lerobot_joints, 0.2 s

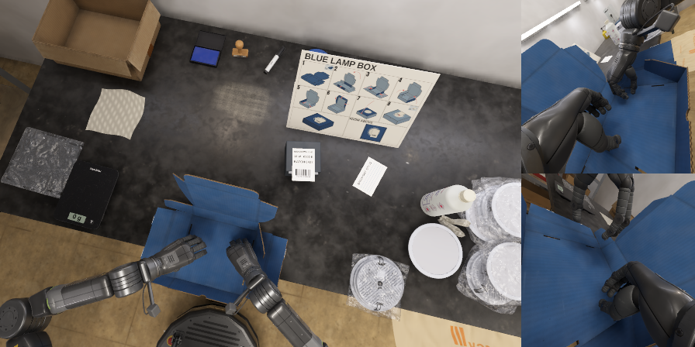R joints 67 36 -62 99 60 -52 9, 566 -54 31, 15 17 -97, 66 72 22, 12, tips 15 30 124, 21 58 125, 4 56 125, -13 55 122, -28 59 109. L joints 82 44 -70 109 70 -53 15, 532 66 105, 14 -16 -98, -64 74 -22, 52, tips 15 -13 125, 21 -80 125, 4 -79 126, -13 -79 121, -28 -82 109. Torso joints 204. Base. Camera 601 -127 1113, 22 5 -97, 22 -98 0
{"right_j1.pos": 66.6, "right_j2.pos": 36.1, "right_j3.pos": -61.6, "right_j4.pos": 99.4, "right_j5.pos": 59.8, "right_j6.pos": -52.3, "right_j7.pos": 8.6, "right_grip.pos": 12, "right_thumb_x.pos": 15.2, "right_thumb_y.pos": 30.1, "right_thumb_z.pos": 124.1, "right_index_x.pos": 20.8, "right_index_y.pos": 57.9, "right_index_z.pos": 125.4, "right_middle_x.pos": 4.1, "right_middle_y.pos": 55.6, "right_middle_z.pos": 125.4, "right_ring_x.pos": -12.8, "right_ring_y.pos": 54.5, "right_ring_z.pos": 122.0, "right_little_x.pos": -27.6, "right_little_y.pos": 59.5, "right_little_z.pos": 109.5, "left_j1.pos": 81.7, "left_j2.pos": 44.3, "left_j3.pos": -70.4, "left_j4.pos": 108.8, "left_j5.pos": 69.9, "left_j6.pos": -53.1, "left_j7.pos": 15.2, "left_grip.pos": 54, "left_thumb_x.pos": 15.0, "left_thumb_y.pos": -12.5, "left_thumb_z.pos": 124.5, "left_index_x.pos": 21.0, "left_index_y.pos": -79.5, "left_index_z.pos": 125.4, "left_middle_x.pos": 4.0, "left_middle_y.pos": -79.1, "left_middle_z.pos": 125.5, "left_ring_x.pos": -12.9, "left_ring_y.pos": -79.5, "left_ring_z.pos": 121.2, "left_little_x.pos": -27.7, "left_little_y.pos": -81.9, "left_little_z.pos": 109.2, "t1.pos": 204.4, "forward.pos": 0.0, "left.pos": 0.0, "turn_left.pos": 0.0}

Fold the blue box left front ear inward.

{"right_j1.pos": 65.1, "right_j2.pos": 35.7, "right_j3.pos": -63.0, "right_j4.pos": 97.0, "right_j5.pos": 59.1, "right_j6.pos": -49.3, "right_j7.pos": 7.2, "right_grip.pos": 4, "right_thumb_x.pos": 15.2, "right_thumb_y.pos": 34.1, "right_thumb_z.pos": 124.1, "right_index_x.pos": 20.8, "right_index_y.pos": 52.9, "right_index_z.pos": 125.4, "right_middle_x.pos": 4.1, "right_middle_y.pos": 50.6, "right_middle_z.pos": 125.4, "right_ring_x.pos": -12.8, "right_ring_y.pos": 50.4, "right_ring_z.pos": 121.9, "right_little_x.pos": -27.6, "right_little_y.pos": 53.5, "right_little_z.pos": 109.5, "left_j1.pos": 80.7, "left_j2.pos": 52.5, "left_j3.pos": -70.0, "left_j4.pos": 115.3, "left_j5.pos": 72.3, "left_j6.pos": -52.7, "left_j7.pos": 14.9, "left_grip.pos": 52, "left_thumb_x.pos": 14.8, "left_thumb_y.pos": -14.1, "left_thumb_z.pos": 124.5, "left_index_x.pos": 20.7, "left_index_y.pos": -80.1, "left_index_z.pos": 124.8, "left_middle_x.pos": 4.5, "left_middle_y.pos": -78.9, "left_middle_z.pos": 125.7, "left_ring_x.pos": -12.8, "left_ring_y.pos": -79.5, "left_ring_z.pos": 121.2, "left_little_x.pos": -27.6, "left_little_y.pos": -81.4, "left_little_z.pos": 109.2, "t1.pos": 204.2, "forward.pos": 0.1, "left.pos": 0.0, "turn_left.pos": 0.0}
